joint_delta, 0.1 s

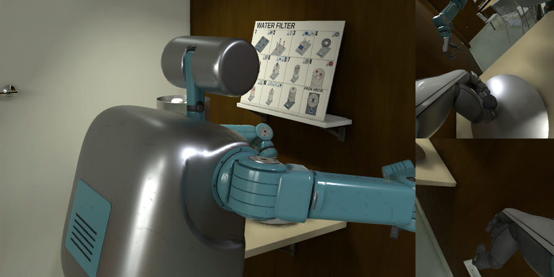R joints 96 30 -90 77 -117 52 -146, 686 -128 71, 0 0 -100, 93 36 0, 20, tips 16 23 106, 17 72 108, 6 43 74. L joints 89 40 -76 50 115 -80 -86, 618 293 52, 0 0 -100, -1 100 0, 36, tips 15 -19 125, 24 -70 126, 7 -69 126. Torso joints 167. Base. Camera -395 -864 618, 53 82 -23, 84 -54 1

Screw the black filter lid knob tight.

R500500500500500500500501t500500500i500500500m500500500 L474598500685449668764509t500503500i500495500m500494500 B500500500
